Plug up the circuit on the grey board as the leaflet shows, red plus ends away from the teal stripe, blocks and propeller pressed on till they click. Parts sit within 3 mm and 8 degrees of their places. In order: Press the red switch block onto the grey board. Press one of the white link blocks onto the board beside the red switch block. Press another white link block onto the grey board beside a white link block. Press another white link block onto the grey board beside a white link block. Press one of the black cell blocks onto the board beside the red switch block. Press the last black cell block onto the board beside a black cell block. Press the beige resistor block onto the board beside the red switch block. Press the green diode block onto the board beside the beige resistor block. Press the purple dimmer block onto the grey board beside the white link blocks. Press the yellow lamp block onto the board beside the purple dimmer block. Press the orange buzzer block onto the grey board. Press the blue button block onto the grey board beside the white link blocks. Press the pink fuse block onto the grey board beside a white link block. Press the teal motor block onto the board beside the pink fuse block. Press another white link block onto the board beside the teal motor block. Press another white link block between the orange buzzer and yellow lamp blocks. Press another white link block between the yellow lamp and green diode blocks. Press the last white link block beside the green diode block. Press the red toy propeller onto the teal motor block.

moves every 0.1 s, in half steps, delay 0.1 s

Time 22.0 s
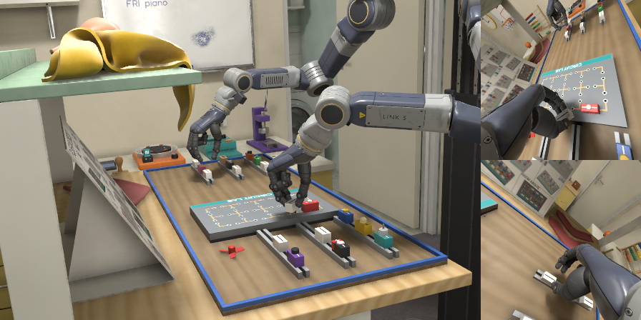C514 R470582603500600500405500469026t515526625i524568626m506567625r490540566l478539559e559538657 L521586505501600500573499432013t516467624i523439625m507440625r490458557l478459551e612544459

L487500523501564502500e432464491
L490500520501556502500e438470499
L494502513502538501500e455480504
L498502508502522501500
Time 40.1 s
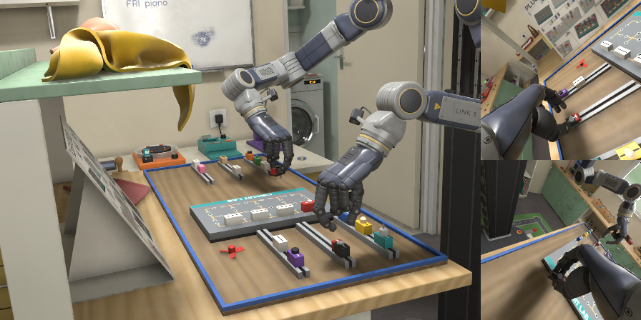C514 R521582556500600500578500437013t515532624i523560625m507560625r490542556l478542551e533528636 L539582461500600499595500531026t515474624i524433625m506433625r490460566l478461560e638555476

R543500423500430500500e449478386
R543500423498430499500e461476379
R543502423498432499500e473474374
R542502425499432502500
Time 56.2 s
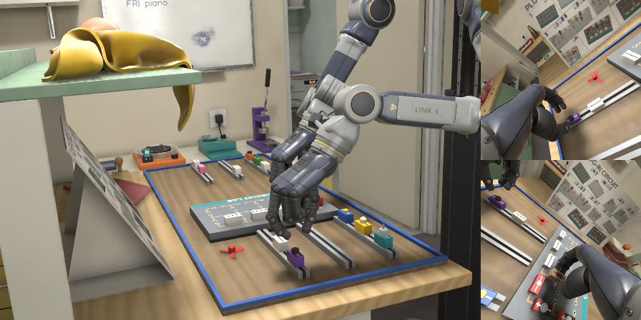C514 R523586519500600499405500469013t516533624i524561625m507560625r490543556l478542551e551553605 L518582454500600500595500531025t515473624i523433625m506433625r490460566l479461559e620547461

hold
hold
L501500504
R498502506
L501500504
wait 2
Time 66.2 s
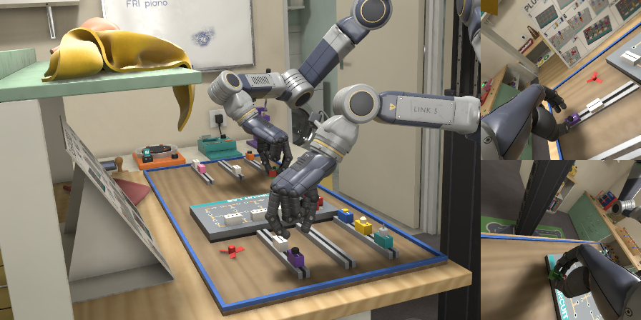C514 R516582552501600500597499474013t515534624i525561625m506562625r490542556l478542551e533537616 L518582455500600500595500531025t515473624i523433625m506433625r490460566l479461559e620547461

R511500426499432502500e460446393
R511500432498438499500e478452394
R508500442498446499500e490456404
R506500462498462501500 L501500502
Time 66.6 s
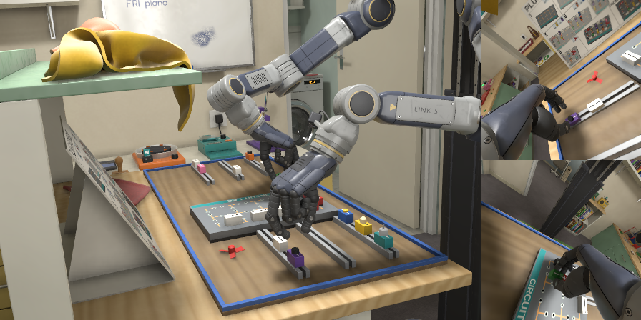C514 R518582537501600500598499521013t515534624i525561625m506562625r490542556l478542551e527526593 L518582455500600500595500531025t515473624i523433625m506433625r490460566l479461559e620547461

R504502480499478502500
R502512494
R502520501
R501520502
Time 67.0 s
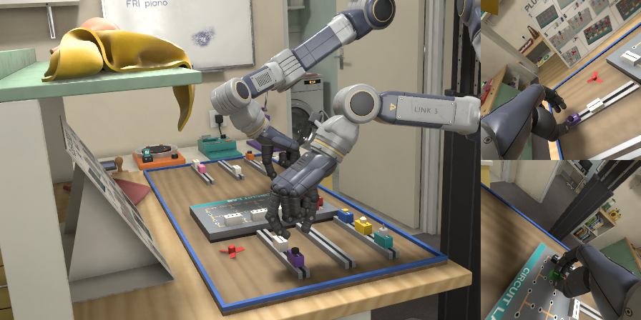C514 R518584534500600500595500530013t515534624i525561625m506562625r490542556l478542551e528525588 L518581455500600500595500531025t515473624i523433625m506433625r490460566l479461559e620547461

R501516502
R501510502
hold
hold
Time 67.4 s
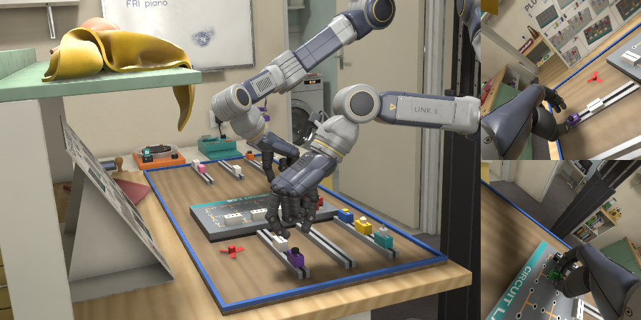C514 R518586534500600500595500530013t515534624i525561625m506562625r490542556l478542551e529526588 L518582455500600500595500531025t515473624i523433625m506433625r490460566l479461559e620547461

hold
hold
R501500504
Rt503521493r500501500
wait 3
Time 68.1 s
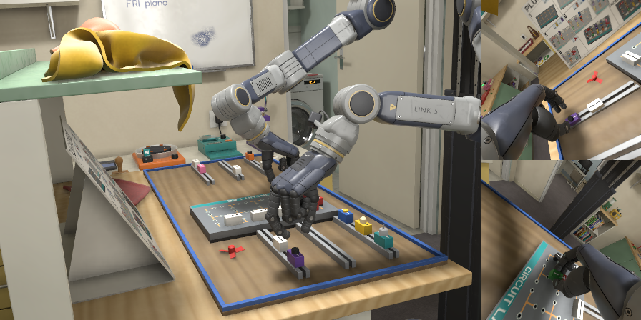C514 R518586534500600500595500530013t515534624i524561625m506562625r490543556l478542551e528526588 L518582455500600500595500531025t515473624i523433625m506433625r490460566l479461559e620547461

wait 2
R501504502500502500500
R499510502501508498500
R499514502501510496500
R499512502
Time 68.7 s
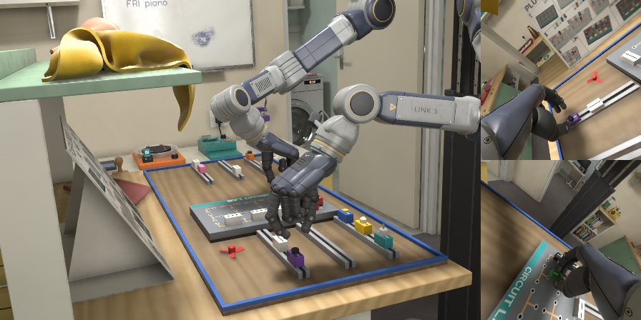C514 R518587534501600501596499528013t515534624i525561625m506562625r490543556l478542551e529526588 L518582455500600500595500531025t515473624i523433625m506433625r490460566l479461559e620547461

R501512502
R501512502
R503512503
R503512503
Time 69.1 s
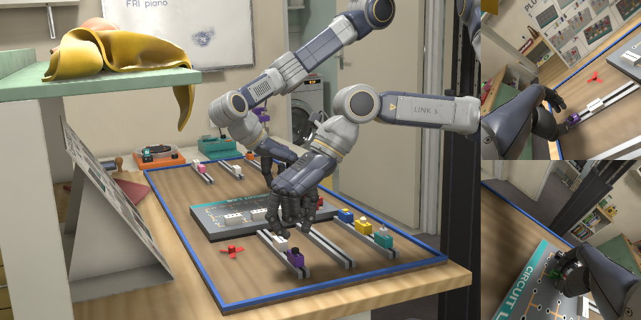C514 R518589534502600501597498525013t515534624i525561625m506562625r490543556l478542551e529527587 L518582455500600500595500531025t515473624i523433625m506433625r490460566l479461559e620547461

R501512502
R501514502
R501516502
R501518502
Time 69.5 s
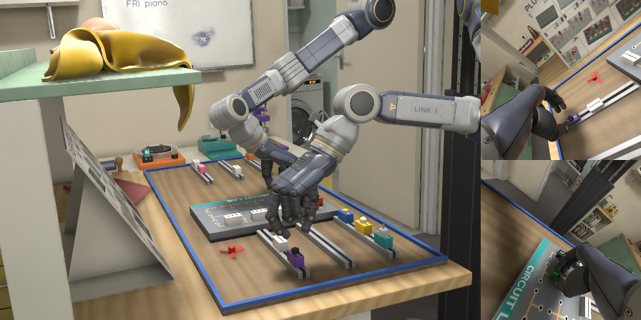C514 R518591534502600501597498526013t515534624i525560625m506562625r490543556l478542551e530527586 L518581455500600500595500531025t515473624i523433625m506433625r490460566l479461559e620547461

R501518502
hold
R501516502
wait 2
R501506502t502511496i499494498m500495498 L500516500
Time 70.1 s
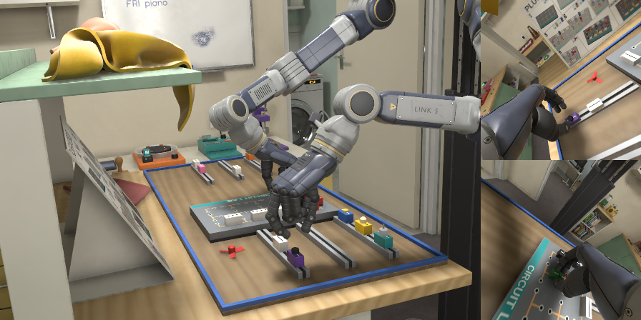C514 R518591534502600501597498526013t515534624i525560625m506562625r490543556l478542551e530527586 L518581455500600500595500531025t515473624i523433625m506433625r490460566l479461559e620547461

R501498502t499500500i500499500m500499500 L498532499
R501496502t500499500i500501500m500501500 L498542501
R503492503t500498500i500503500m500503500 L499544502t500497500i500504500m500503500
R503480505500502500500t500497500i500504500m500504500 L502534501t500496500m500504500
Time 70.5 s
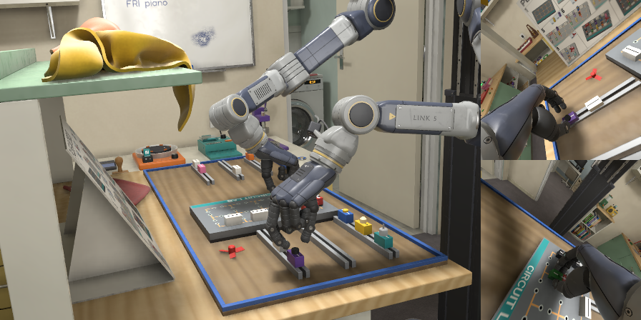C514 R518591534502600501597498526016t515532625i525562626m506563625r490543556l478542551e530527586 L517587455500600500595500531025t515473624i523433625m506433625r490460566l479461559e620548463

R501468511500506500500t500494500i500505500m500505500r500499502l500499501 L502522501i500505500m500504500
R498464531499520502500i499504500m500502500r500500504l500499503 L501514502t500497500i500505500m500504500
R495468553500538500500t500497500i499502500r500499504 L501508504t500497500i500505500m500504500
R489482574500554500500r500497504l501499506e500526610 Lt500501500i500501500m500504500
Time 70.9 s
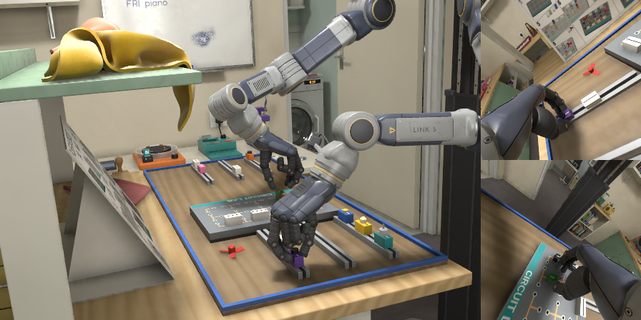C514 R518584537501600501598499519026t515527625i525567626m506568625r490542558l478541552e528528593 L517593454500600500595500531017t515470624i524438625m506437625r490460566l479461559e621550465

R488494586500564500500r500498504e512526626 Lt500497499i500502499m500501499
R488500592500568500500r500498504e532534623 Lt501488497i499505498m500504498r500500498l500500498
R491502591500570500500r500500502l500499502e551542612 L502498501t502479494i499509497m500506497r500500497
R489502590500570500500r500500502l500500501e565542600 L501482502t502479493i498510497m500508497l501500497
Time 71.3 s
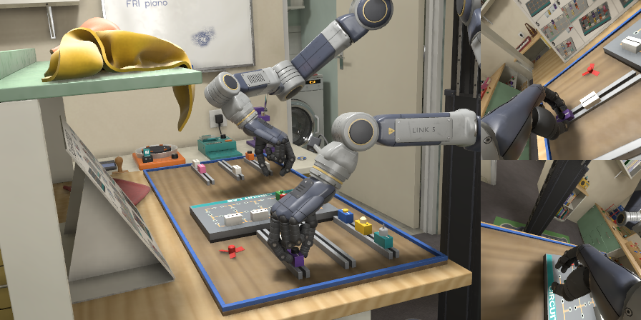C514 R515582557501600500594499467027t515526625i524568626m506567625r490540564l479540558e535537624 L517593455500600500595500531014t515469624i524440625m506439625r490460565l479461558e621550465

R489502590500568500500l500500501 L501464511t502480493i498511496m499510496r500500497
R488502592500568500500r500500502 L495450538i498512496r500500497l501500498e485488487
R488502592500568500500 L492444566r500500497l500500498e474490490
R487502590500568500500 L486458594r500500497l500500498e464498502
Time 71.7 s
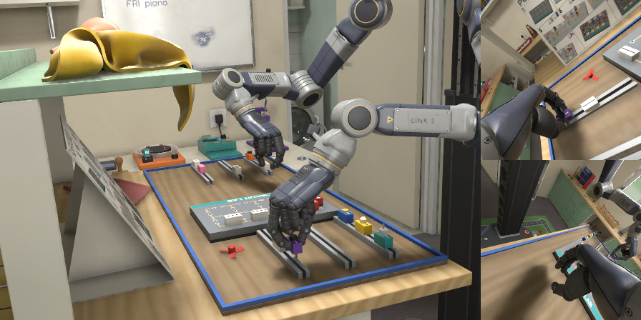C514 R513582574501600499570499429027t515526625i524568626m506567625r490540565l478539559e549544638 L517586458500600500595500531013t515467624i524440625m506439625r490460562l479461556e619549463

R487502590502568501500 L483480612e457506513
R487502590502568501500 L483494618i498511496r500499497l500499498e453506520
R489502590500568500500 L483500618e448504523
R489502590500568500500 L483502618e443502525
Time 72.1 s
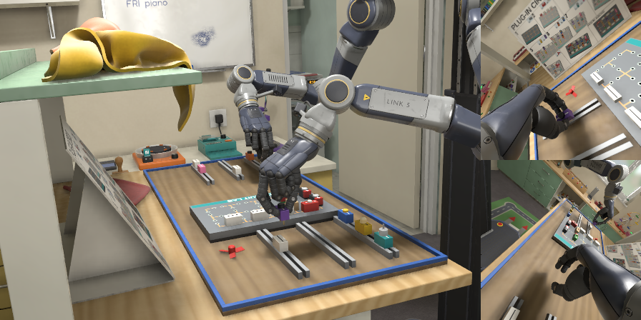C514 R509582596500600499519499402027t515526625i524568626m506567625r490540566l478539559e573553644 L513580484500600500595500531013t515468624i524440625m506440625r490460559l479460553e609550467

R490502588502568501500 L484502616t503480493r500499498l500499498e439500526
R490500588502568499500 L486502608e438496528
R490500588502568501500e540520468 L488502594e443492525
R488502588502568501500 L492502564r499499499
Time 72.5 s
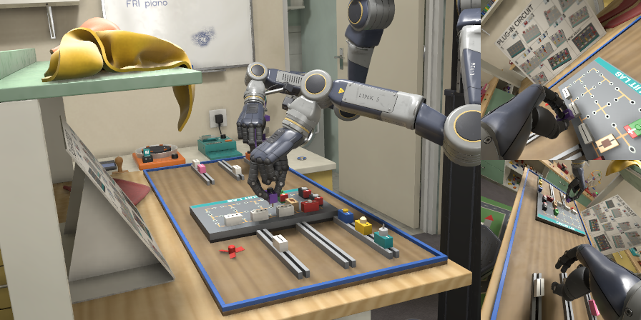C514 R507582616500600499467499406027t515526625i524568626m506567625r490540566l478539559e585558639 L509580509500600500595500531013t515468624i524440625m506440625r490459556l478459551e596549473

R488502586500568500500 L497506534
R488500586502568501500e509514461 L501518513
R490500587502568501500e500514456 L501528502
R491500583502566499500e497510468 L502528499
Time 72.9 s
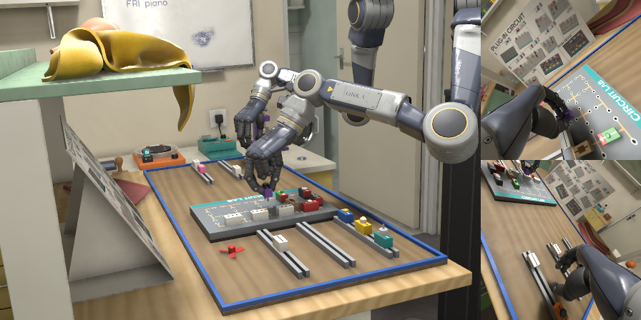C514 R504582633499600499429499430027t515526625i524568626m506567625r490540566l478539559e588560633 L508581516500600500595500531013t515468624i524440625m506440625r490458556l478459551e594549475

R491500574502560499500 L502522499
R494502552502540501500 L502512499
R496502528500522500500 L502506499
R501500511500510500500
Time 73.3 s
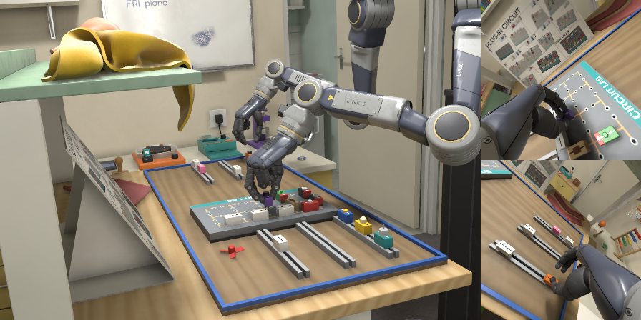C514 R502582648500600500406500465027t515526625i524568626m506567625r490540566l478539559e588562628 L508586516500600500595500531013t515468624i524440625m506440625r490458556l478459551e595550476

hold
hold
hold
hold
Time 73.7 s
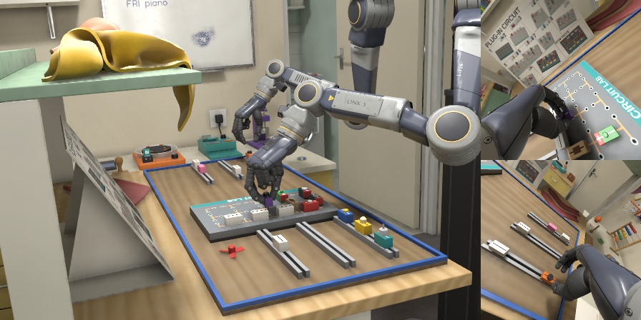C514 R502582650500600500405500470027t515526625i524568626m506567625r490540566l478539559e588562628 L508586516500600500595500531013t515468624i524440625m506440625r490458556l478459551e595550476

hold
hold
R501502496 L503500497
hold
hold
R502500499 L502502499
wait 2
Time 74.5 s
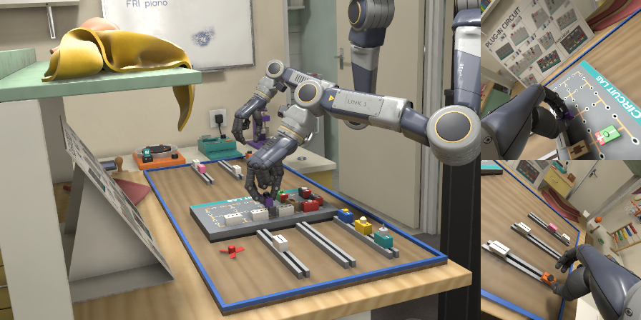C514 R502582649500600500405500470027t515526625i524568626m506567625r490540566l478539559e588562628 L508586515500600500595500531013t515468624i524440625m506440625r490458556l478459551e596551476

L503508497499498502500
L505512497501496504500
L505514497
L502514499
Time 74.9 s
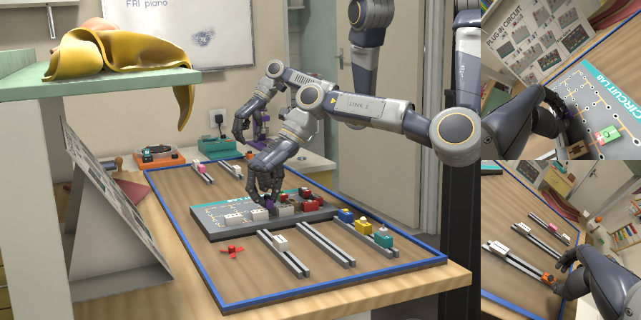C514 R502582649500600500405500470027t515526625i524568626m506567625r490540566l478539559e588562628 L508588515498600500595502532013t515468624i524440625m506440625r490458556l478459551e597551477

L502516499
L502516501
L502516501
L502514499
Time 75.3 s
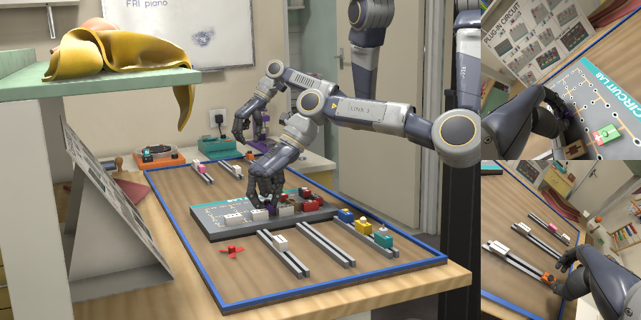C514 R502582649500600500405500470027t515526625i524568626m506567625r490540566l478539559e588562628 L508591515498600500595502533013t515468624i524440625m506440625r490458556l478459551e598552477

L502516499
L502520499
L502522499
L502524499
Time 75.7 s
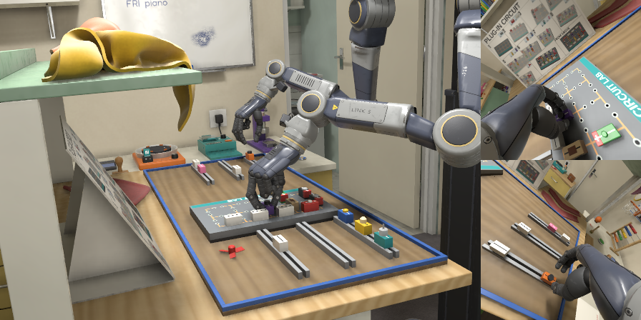C514 R502582650500600500405500470027t515526625i524568626m506567625r490540566l478539559e588562628 L508591515497600500595503532012t515468624i524441625m506440624r490458556l478459551e599553478

Lm500508497r500499500
hold
hold
L502502499t501489497i499505499m500504499
L504500499t499500500i500501500m499500500r500501500
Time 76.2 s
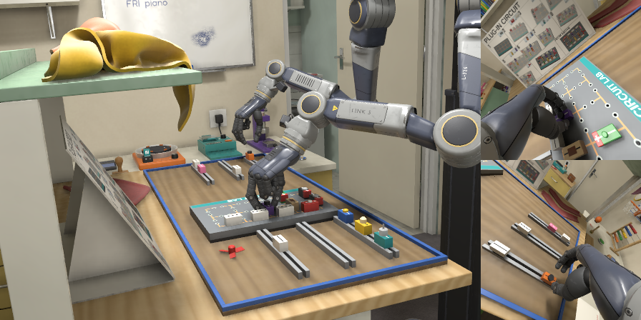C514 R502582649500600500405500470027t515526625i524568626m506567625r490540566l478539559e588562628 L508591515498600500595502533013t515468624i524441625m506440625r490457556l478459551e598553478

L506500502t500502500i500499500m500499500
L508496502t500502500i500497500m500497500
L508482502t500503500i500496500m500497500
L508468500t500503500i500497499m500497499
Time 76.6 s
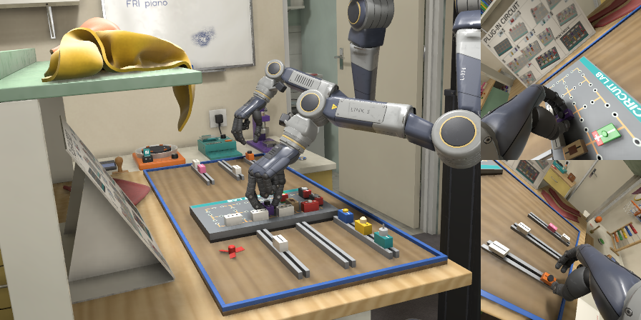C514 R502582649500600500405500470027t515526625i524568626m506567625r490540566l478539559e588562628 L509590515498600500595502533019t515471624i524437626m506437625r490458556l478459551e599553478

L518462488
L536464475i500497500m500498500r500501502l500501502
L566480458501500498500m500498501r500501506l500502505e563514489
L588494446l500501504e601528510
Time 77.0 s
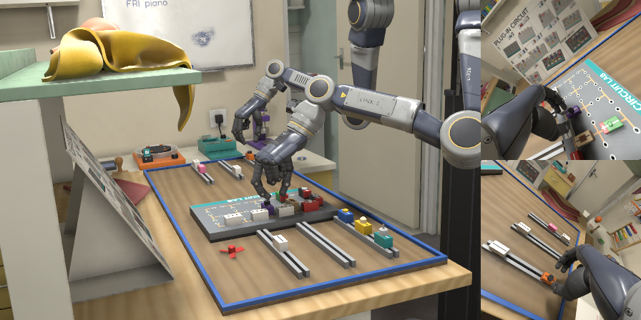C514 R502582650500600500405500470027t515526625i524568626m506567625r490540566l478539559e588562628 L514583512498600500595502532024t515473624i524434625m506434624r490459557l478459552e601553477

L589500444499500498500e612532532
L579498450m500499500r500500502l501500502e592512512
L574500452499502498500r500500502e575478455
L587502443r500500502e581442404
